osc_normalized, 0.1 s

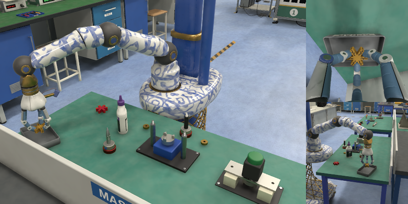R 638 -226 64, 0 1 -100, 77 64 1, 30, tips 0 -23 146, 20 11 147, -20 11 147. Base. Camera 1182 668 715, -72 -48 -50, -55 84 -1

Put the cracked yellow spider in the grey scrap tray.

[-0.022, -0.013, -0.030, 0.000, 0.000, 0.000, 0.79, 0.000, 0.000, 0.000, 0.000, 0.000, 0.000, 0.000, 0.000, 0.000, 0.000, 0.000, 0.000]
